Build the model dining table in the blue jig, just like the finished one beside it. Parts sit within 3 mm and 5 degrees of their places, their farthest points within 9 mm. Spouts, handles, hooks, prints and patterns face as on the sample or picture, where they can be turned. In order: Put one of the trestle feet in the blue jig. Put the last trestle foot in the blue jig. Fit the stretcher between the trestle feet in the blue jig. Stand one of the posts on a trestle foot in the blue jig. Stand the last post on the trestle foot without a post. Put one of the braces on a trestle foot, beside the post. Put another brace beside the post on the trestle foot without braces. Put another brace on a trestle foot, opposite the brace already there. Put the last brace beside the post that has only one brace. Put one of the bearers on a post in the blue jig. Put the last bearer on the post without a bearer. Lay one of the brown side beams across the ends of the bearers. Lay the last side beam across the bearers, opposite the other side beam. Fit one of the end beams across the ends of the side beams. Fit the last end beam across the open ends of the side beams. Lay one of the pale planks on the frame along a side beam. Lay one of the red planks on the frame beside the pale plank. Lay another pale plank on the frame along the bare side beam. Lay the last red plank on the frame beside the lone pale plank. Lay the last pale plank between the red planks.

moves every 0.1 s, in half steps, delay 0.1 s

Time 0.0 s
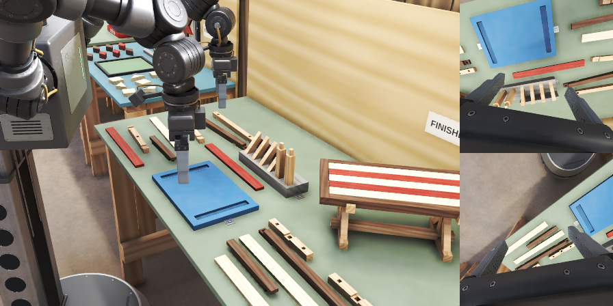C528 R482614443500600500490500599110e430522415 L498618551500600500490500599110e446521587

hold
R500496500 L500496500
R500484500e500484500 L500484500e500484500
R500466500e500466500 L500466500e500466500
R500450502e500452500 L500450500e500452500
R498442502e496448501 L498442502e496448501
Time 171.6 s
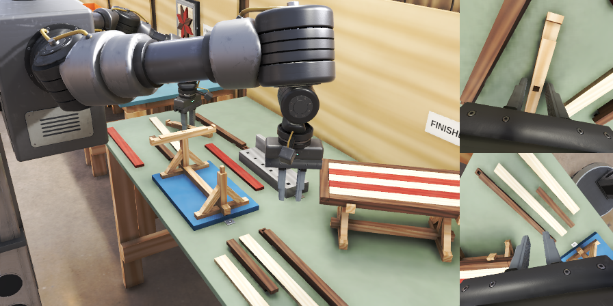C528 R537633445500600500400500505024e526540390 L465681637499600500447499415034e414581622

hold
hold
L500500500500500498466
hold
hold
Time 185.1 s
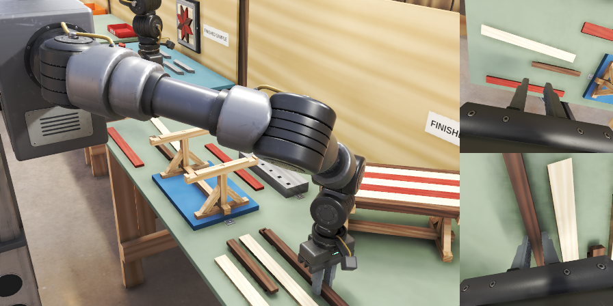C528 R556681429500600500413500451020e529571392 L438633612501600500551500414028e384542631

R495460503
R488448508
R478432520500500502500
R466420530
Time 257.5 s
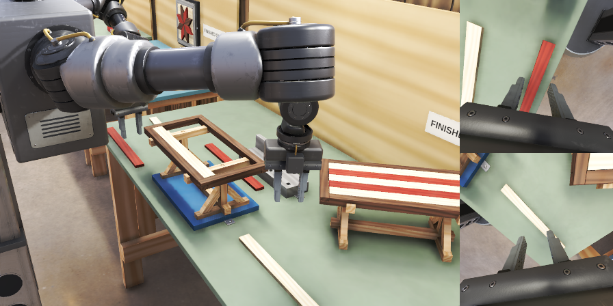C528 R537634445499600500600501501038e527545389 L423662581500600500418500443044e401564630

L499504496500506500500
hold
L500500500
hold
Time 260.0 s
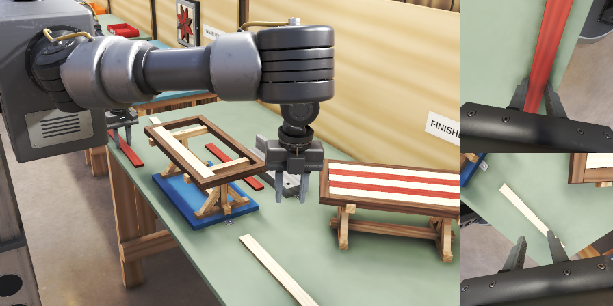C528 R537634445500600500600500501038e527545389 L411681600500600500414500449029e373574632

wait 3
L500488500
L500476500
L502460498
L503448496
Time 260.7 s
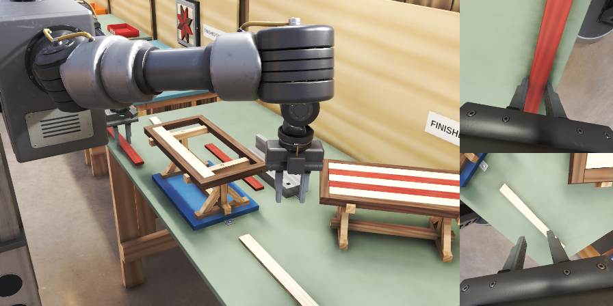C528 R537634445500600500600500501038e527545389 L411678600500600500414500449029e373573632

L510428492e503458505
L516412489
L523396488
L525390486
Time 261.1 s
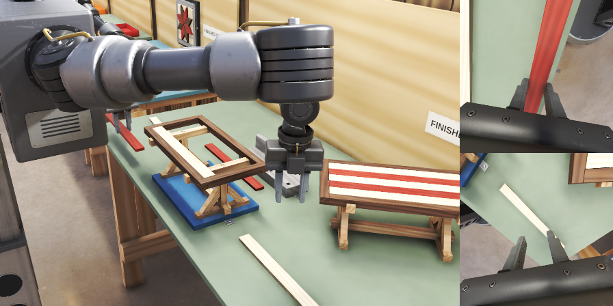C528 R537634445500600500600500501038e527545389 L413663598500600500414500449029e372566633

L525390486
L525396484e527430497
L532414480e542428494
L544434474e561430489
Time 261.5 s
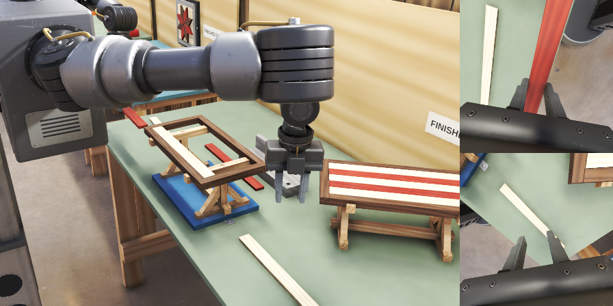C528 R537634445500600500600500501038e527545389 L418642596500600500414500449029e375554633

L558460462e586448486
L572476451e608462480
L585490439e628476469
L590496431500500500500e634484460
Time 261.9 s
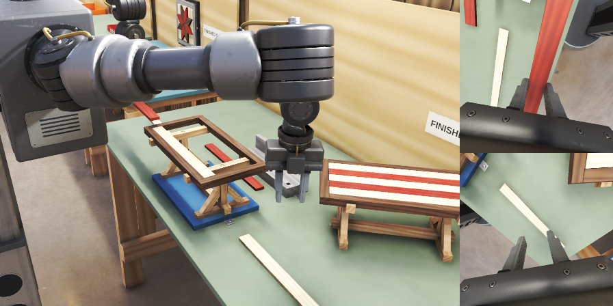C528 R537634445500600500600500501038e527544389 L430635588500600500414500449029e391543630

L594498424e636484448
L590500419
L587498419
L583498416
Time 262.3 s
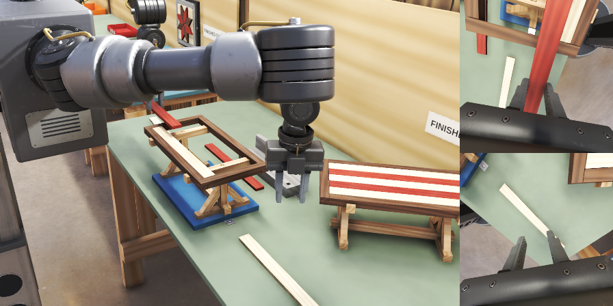C528 R537634445500600500600500501038e527545389 L448635573499600501414500449029e417540621

L578498411500500500500
L575500406
L569498403e593496408
L564498400
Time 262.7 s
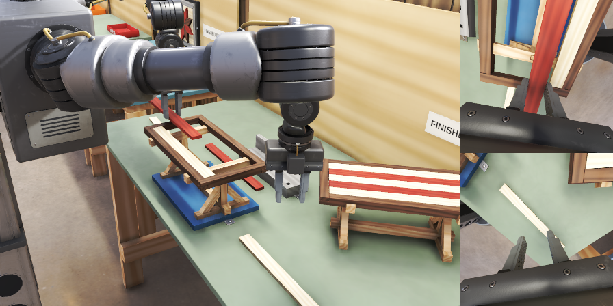C528 R537634445500600500600500501038e527545389 L463634555499600501414499449029e438540606

L556498397502500498500
L548498397
L540498404
L532498415
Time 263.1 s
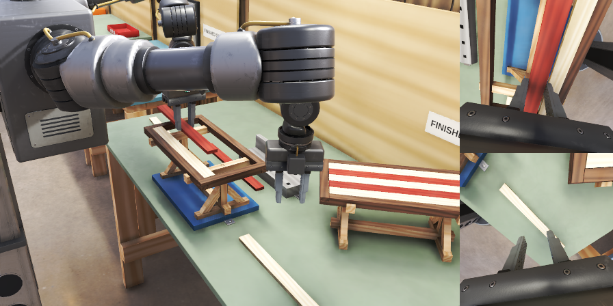C528 R537634445500600500600500501038e527545389 L475634533499600502414500449029e456540583

L525504431
L518508448
L509512473
L504514489
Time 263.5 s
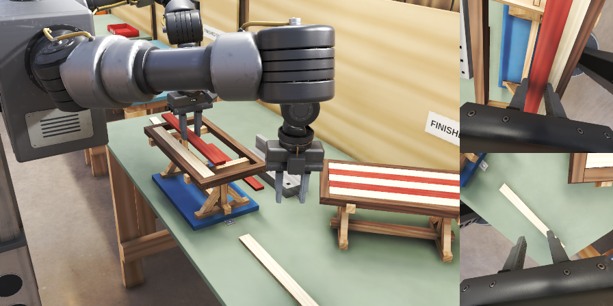C528 R537634445500600500600500501038e527545389 L479635522499600502414500449029e461541574

hold
L500504500
hold
hold
L500506502
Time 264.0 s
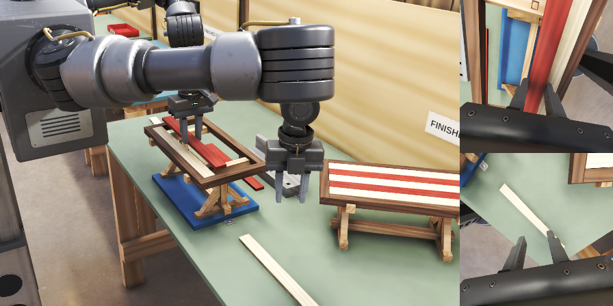C528 R537634445500600500600500501038e527545389 L479637521499600502414500449029e462543572

L499514504500500502500
L499518504
L500514502
L500510500
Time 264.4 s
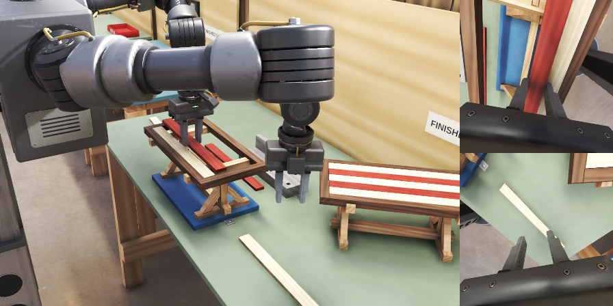C528 R537634445500600500600500501038e527545389 L479639522498600502414499449029e462544573

L500508498
hold
L501502496
hold
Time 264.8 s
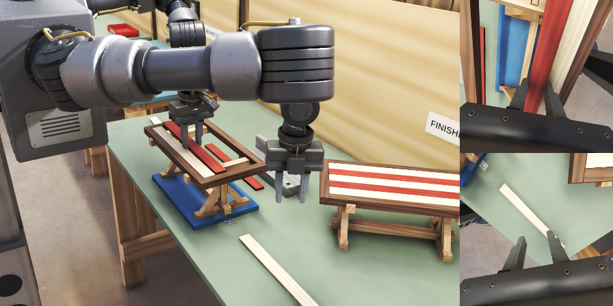C528 R537634445500600500600500501038e527545389 L479641521498600502414499449029e463546572

L498502498498500498500
hold
L496500501496500497500
hold
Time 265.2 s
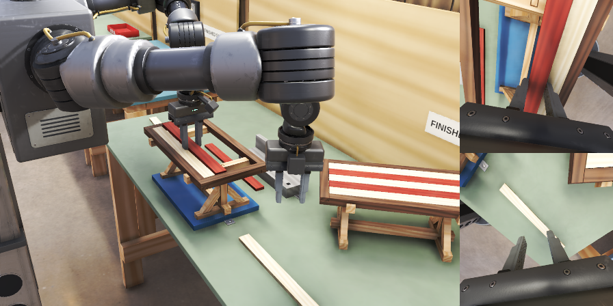C528 R537634445500600500600500501038e527545389 L479641521500600501414500449029e463546573

hold
hold
hold
L498500500500500500510
L498500500500500500509
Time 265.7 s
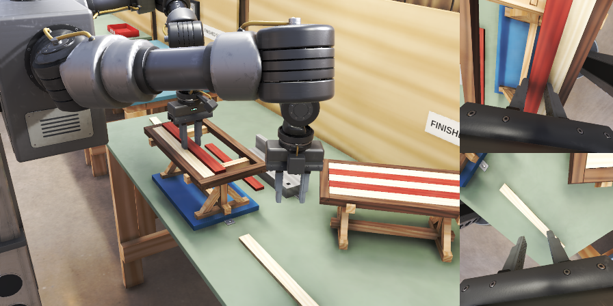C528 R537634445500600500600500501038e527545389 L479641521500600500414500449029e462546574

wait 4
L500500500
hold
hold
L500490502
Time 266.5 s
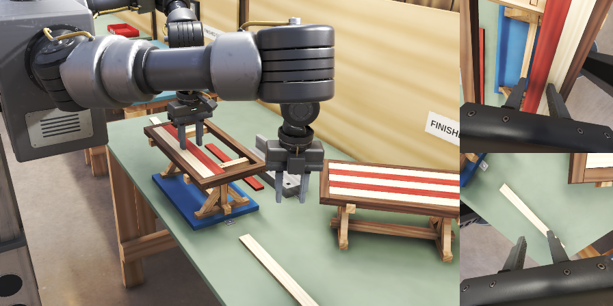C528 R537634445500600500600500501038e527545389 L479641521500600500414500449038e462546574

L499480504500500500506
L495474513
L491476527500502500500
L486484550e475480544
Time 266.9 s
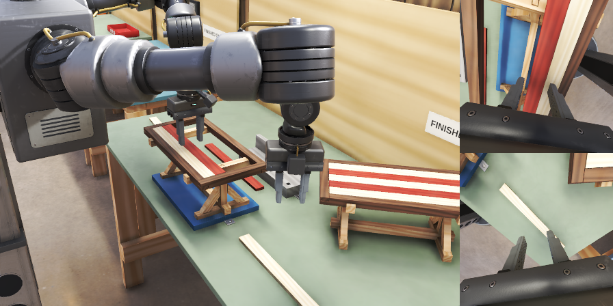C528 R537634445500600500600500501038e527545389 L478638523500600500414500449044e461544575

L480492574500502500500e464482562
L474498595
L472500607500502502500
L471500611
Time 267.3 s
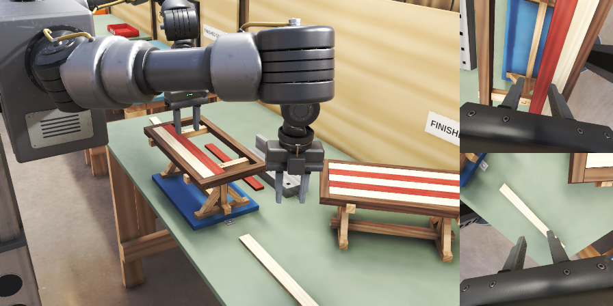C528 R537634445500600500600500501038e527545389 L474636537500600500414500450044e455541586

L469500610500504500500
L469498612
L469500610
L469508610502502500500e422502569
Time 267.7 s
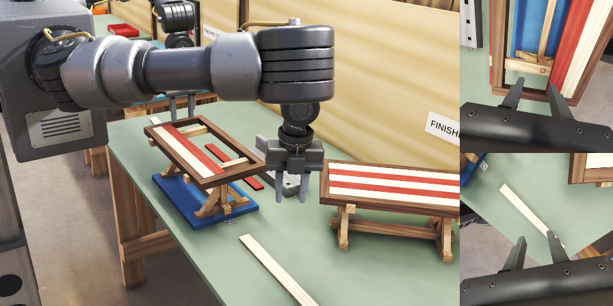C528 R537634445500600500600500501038e527545389 L469636559500600500413500451044e441541604

L470520606e425510561
L473538601500504500500e434524551
L474556595
L477568587
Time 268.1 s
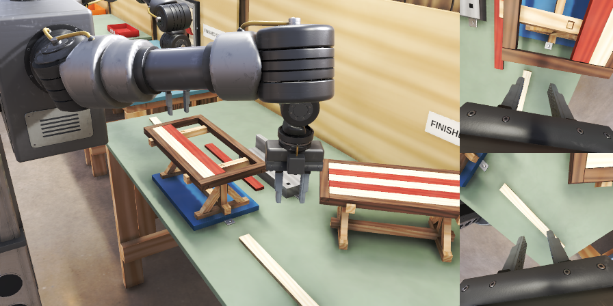C528 R537634445500600500600500501038e527545389 L463641580500600500412500453044e426543617

L478574583502502500500
L480570576
L482562566
L483550556
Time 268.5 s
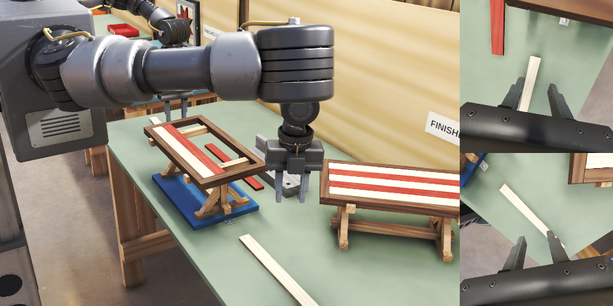C528 R537634445500600500600500501038e527545389 L459655596499600500411499454044e417553623

L488540544
L492528529500502500500
L495518517
L499506508
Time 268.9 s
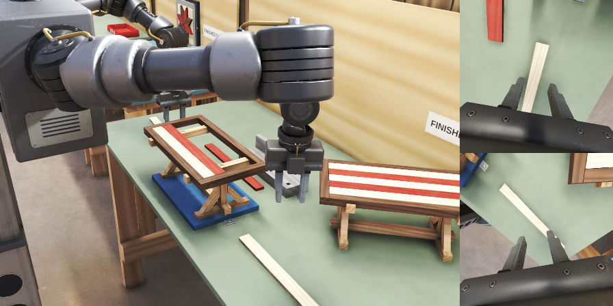C528 R537634445500600500600500501038e527545389 L457663604499600500411499455044e412558626

hold
hold
L495504507
L490510519
Re500500500 L480518539e467518512
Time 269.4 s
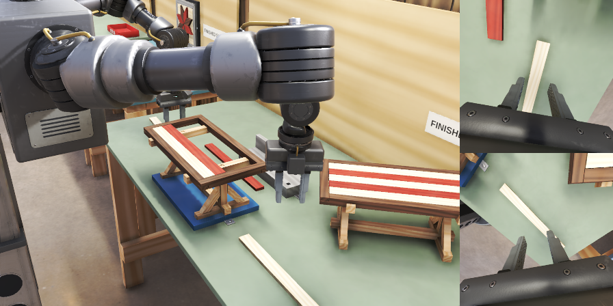C528 R537634445500600500600500501038e527545389 L456663605499600500411499455044e410559626

Re500500500 L472526554e454526516
L463532568500498498500e450524517
L460536572e455518514
L468536563e464518509
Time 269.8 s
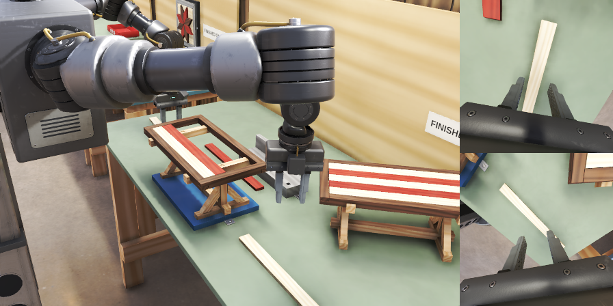C528 R537634445500600500600500501038e527545389 L451668614499600500411500455044e404563629

L475538548
L484542530
L493544515
L497538506
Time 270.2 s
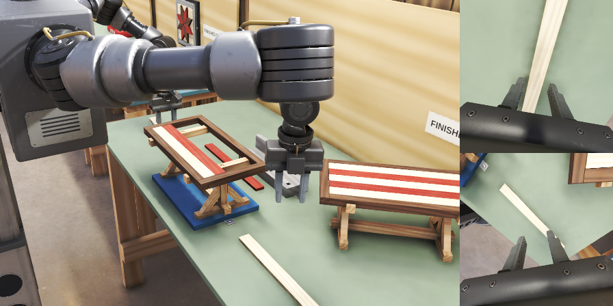C528 R537634445500600500600500501038e527545389 L446677625500600500411500454044e399568630

L500524502
L500510500
hold
hold
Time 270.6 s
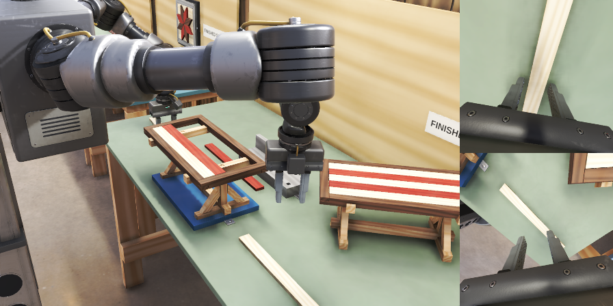C528 R537634445500600500600500501038e527545389 L446681625500600500411500454044e400571629

L500500500500500500460
L500500500500500500460
L500500500500500500460
L498500500500500500460
hold
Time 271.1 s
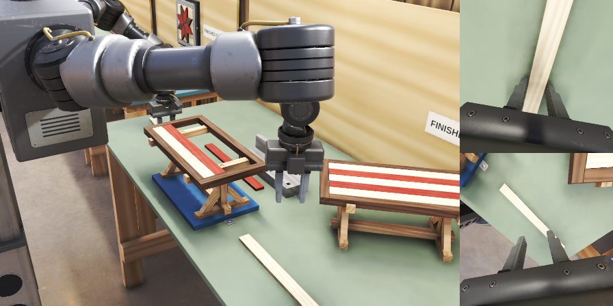C528 R537634445500600500600500501038e527545389 L446681625500600500411500454029e400571629

hold
L500500500
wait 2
L500490500
L500478500
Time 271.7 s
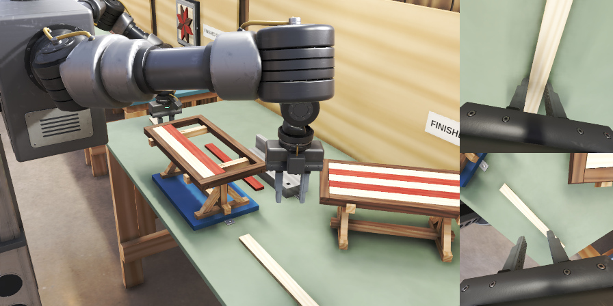C528 R537634445500600500600500501038e527545389 L446681625500600500411500454029e400571629

L502462498
L503448493
L508430487
L510414479
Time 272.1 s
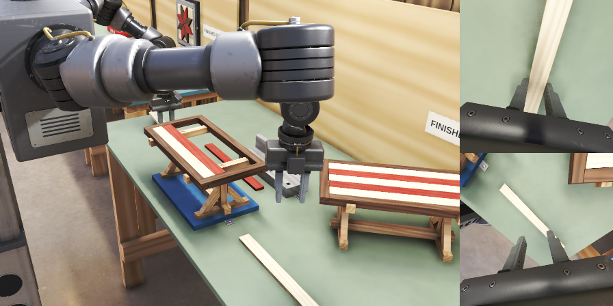C528 R537634445500600500600500501038e527545389 L446673625500600500411500454029e398567630

L515400474
L515392472
L518390471e505434495
L516394468
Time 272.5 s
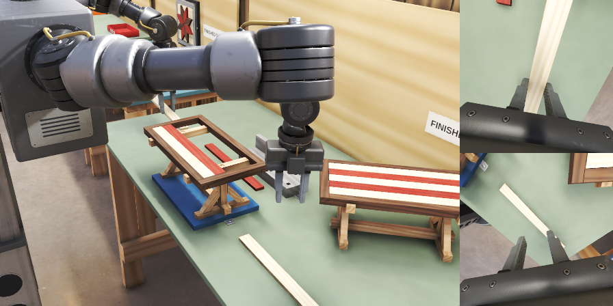C528 R537634445500600500600500501038e527545389 L449654620500600501411501454029e396557631

L521410463500498502500
L525430456
L533454443
L542472429
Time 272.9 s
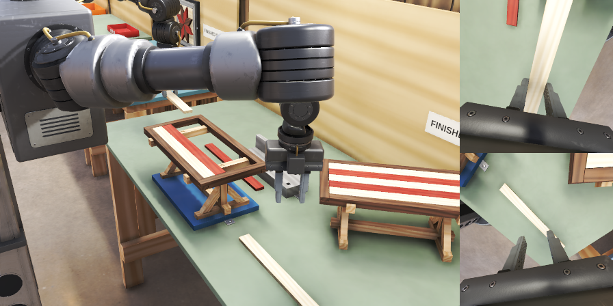C528 R537634445500600500600500501038e527545389 L453637612500600501412500453029e399546629

L551488412500498500500
L557494401e588492464
L558498397500498500500e594486455
L558498397500498500500e599474441
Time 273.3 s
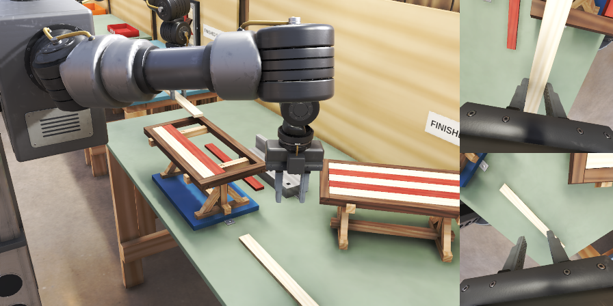C528 R537634445500600500600500501038e527545389 L463635595500600501412500453029e412543624

L558498399500498500500e595476437
L558498399500498500500e592486434
L558498399500498500500e586498433
L556500399500498500500e583502428
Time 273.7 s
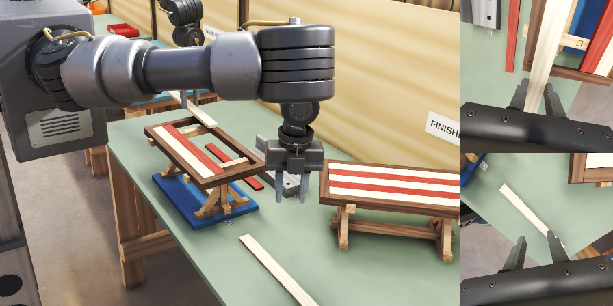C528 R537634445500600500600500501038e527545389 L474634575499600501413500451029e431539612

L558498397500498500500
L558498399500498500500
L558498399
L557498401500498500500
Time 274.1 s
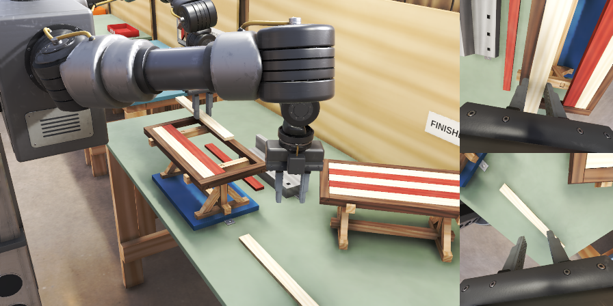C528 R537634445500600500600500501038e527545389 L486634555499600502413500450029e447540597

L552498410
L545498421500498498500
L534502437
L525508456
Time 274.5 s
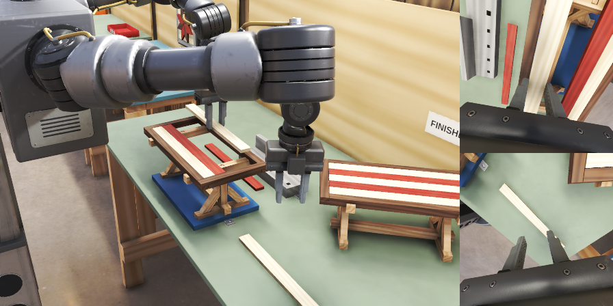C528 R537634445500600500600500501038e527545389 L496634536499600502414500449029e460542577

L515514474
L506514491
L502510498
hold
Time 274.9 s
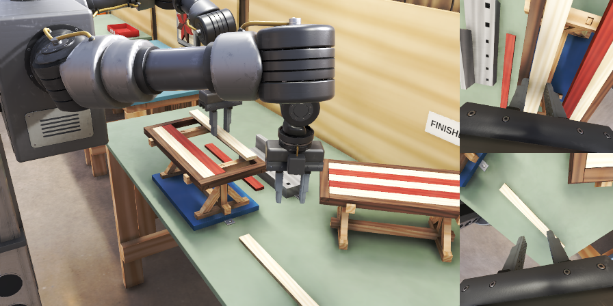C528 R537634445500600500600500501038e527545389 L498636533499600502414500449029e462543574

hold
hold
L498506500
L496510499
L496514499
